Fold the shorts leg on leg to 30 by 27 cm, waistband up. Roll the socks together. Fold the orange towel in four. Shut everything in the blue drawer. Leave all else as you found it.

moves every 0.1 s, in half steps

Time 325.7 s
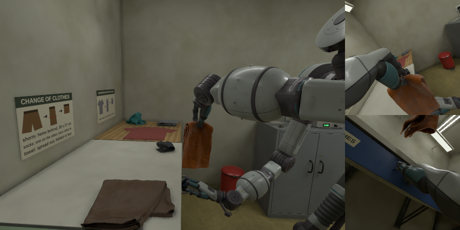C509 R524649488411544513456410507000t584618598i533602630m507605637e677613534 L534541464496591542510542410002t521458654i531436655m506436655e600505326

Rt501499500
Rt500499500i501497500
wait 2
R502502499
hold
R506502500
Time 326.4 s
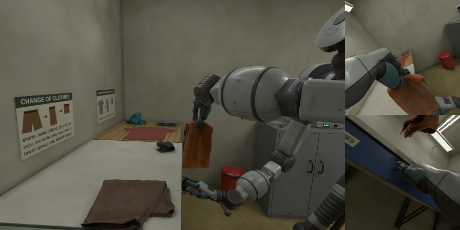C509 R524649488411544513456410507000t584617598i534600630m507605637e677613534 L534541464496591542510542410002t521458654i531436655m506436655e600505326

R510502499t499501501
R516502497t500500501
R522502498i499498499
R530502497
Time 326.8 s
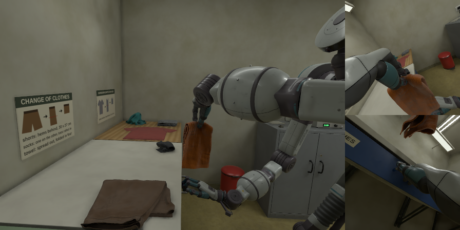C509 R525649488412545513455411507000t583618599i534602631m507605637e678614534 L533541464496591542510542410002t521458654i531436655m506436655e600505326

R536502495501500502500
R548500494501500502500i499495498
R559500495501500504500i499493497
R567500495501500504500t500500499i499493497
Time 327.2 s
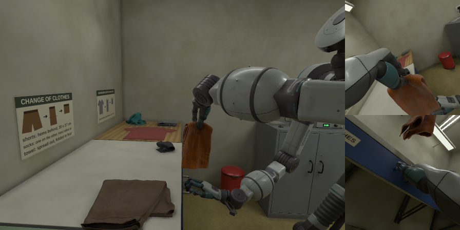C509 R531649487413548514453412507000t584618599i533602630m507605637e685614535 L533542464496591542510542410002t521458654i531436655m506436655e600505326

R565500495501500502500i499494498
R565502495500500500500
R568504496
R574504495
